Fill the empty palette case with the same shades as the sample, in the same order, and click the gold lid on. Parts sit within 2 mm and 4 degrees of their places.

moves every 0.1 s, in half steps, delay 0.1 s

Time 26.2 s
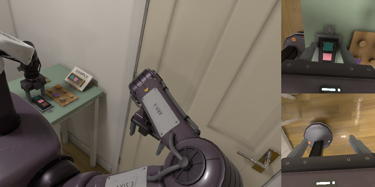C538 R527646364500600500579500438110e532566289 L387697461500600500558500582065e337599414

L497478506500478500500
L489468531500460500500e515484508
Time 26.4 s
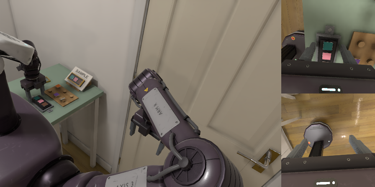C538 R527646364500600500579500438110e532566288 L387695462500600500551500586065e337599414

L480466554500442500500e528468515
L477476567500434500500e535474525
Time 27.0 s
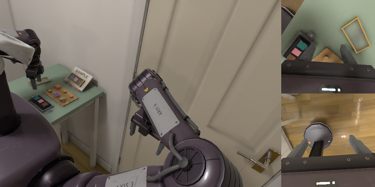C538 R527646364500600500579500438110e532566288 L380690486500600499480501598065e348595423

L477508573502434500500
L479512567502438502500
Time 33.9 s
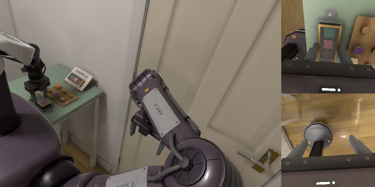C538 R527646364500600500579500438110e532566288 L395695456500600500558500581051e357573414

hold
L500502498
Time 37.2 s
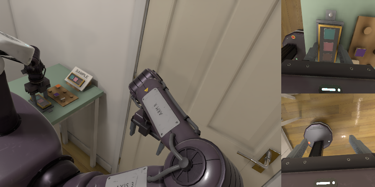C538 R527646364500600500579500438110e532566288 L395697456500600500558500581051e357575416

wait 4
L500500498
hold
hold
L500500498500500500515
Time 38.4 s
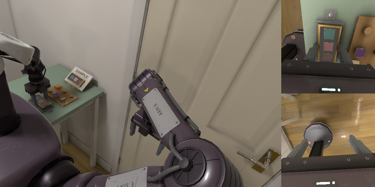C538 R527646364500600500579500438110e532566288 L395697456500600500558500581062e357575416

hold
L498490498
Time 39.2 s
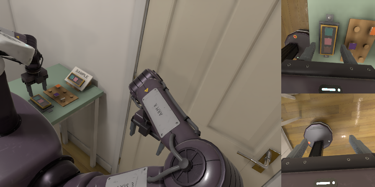C538 R527646364500600500579500438110e532566288 L392679458500600500558500581066e351571406

L485460510
L490478505
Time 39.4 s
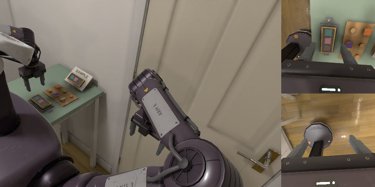C538 R527646364500600500579500438110e532566288 L390675460500600500558500581066e350570404

hold
hold
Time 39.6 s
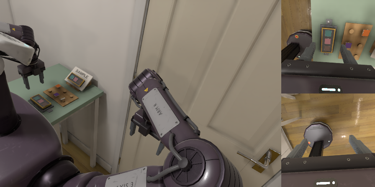C538 R527646364500600500579500438110e532566289 L389673460500600500558500581066e350569403

hold
hold
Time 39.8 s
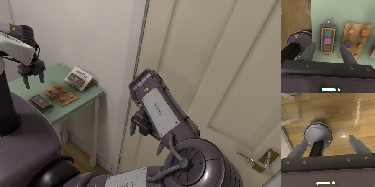C538 R527646364500600500579500438110e532566288 L389673460500600500558500581066e350569403

hold
hold
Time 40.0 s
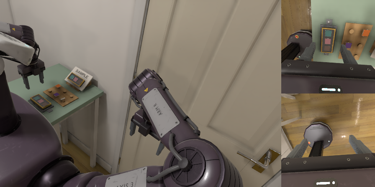C538 R527646364500600500579500438110e532566288 L389674460500600500558500581066e350569403

hold
hold
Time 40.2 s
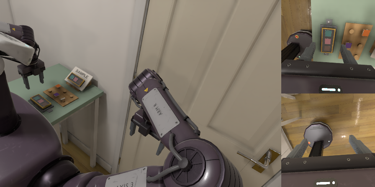C538 R527646364500600500579500438110e532566288 L389674460500600500558500581066e350569403

hold
hold
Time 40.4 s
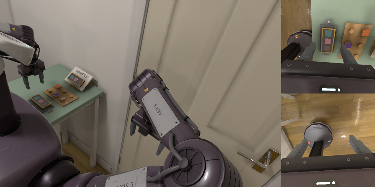C538 R527646364500600500579500438110e532566288 L389674460500600500558500581066e350569403

done
